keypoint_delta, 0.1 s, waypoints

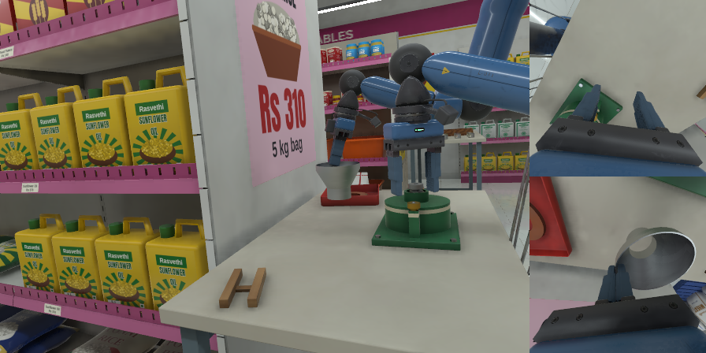R 192 130 1075, -28 96 1, -3 0 -100, 4. L 271 146 693, 0 100 0, -100 0 -7, 60. Base. Camera 1140, -1 14 99, 100 9 0

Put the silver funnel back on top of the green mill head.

R567453446498500489503500498 L501500500499500500499500499 B501501500
